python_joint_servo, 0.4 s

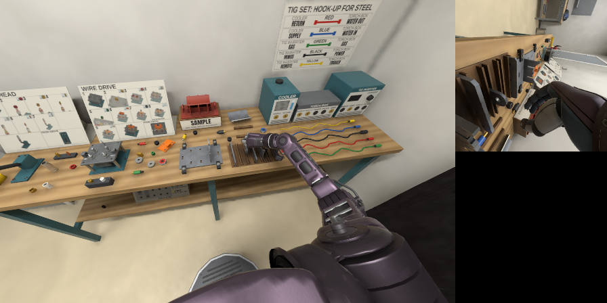R joints 16 43 -11 85 82 -43 -112, 574 -295 107, 81 -14 -57, 16 99 -1, 17, tips 12 25 104, 20 53 105, 6 54 105, -9 34 55, -18 32 50. Torso joints 780. Base. Head -19 50. Camera 123 -28 637, 61 -21 -77, -33 -94 0
arm.servo_j([0.281, 0.745, -0.189, 1.490, 1.438, -0.746, -1.961])
arm.gripper.move(0.017)
arm.move_thumb(0.012, 0.025, 0.104)
arm.move_index(0.020, 0.053, 0.105)
arm.move_middle(0.006, 0.054, 0.105)
arm.move_ring(-0.009, 0.034, 0.055)
arm.move_little(-0.018, 0.032, 0.050)
torso.move(0.780)
base.move(0.000, 0.000, 0.000)
head.move(-0.333, 0.874)

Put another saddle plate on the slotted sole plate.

arm.servo_j([0.241, 0.787, -0.084, 1.343, 1.646, -0.824, -2.210])
arm.move_thumb(0.013, 0.024, 0.104)
arm.move_index(0.020, 0.054, 0.105)
arm.move_little(-0.018, 0.032, 0.049)
